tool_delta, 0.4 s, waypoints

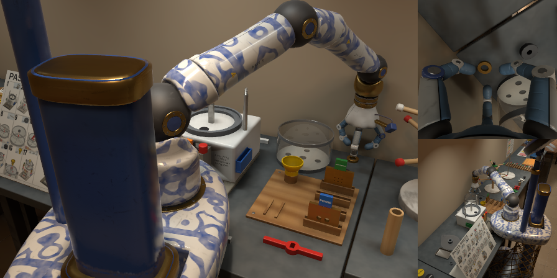R 418 609 1027, 1 100 5, -100 2 -5, 46, tips 0 -31 133, 27 16 133, -27 15 133. Base. Camera 654, -1 48 88, 100 2 0

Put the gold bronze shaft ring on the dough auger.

R489499548500500500492t500504500i496497500m504498500 B500500500
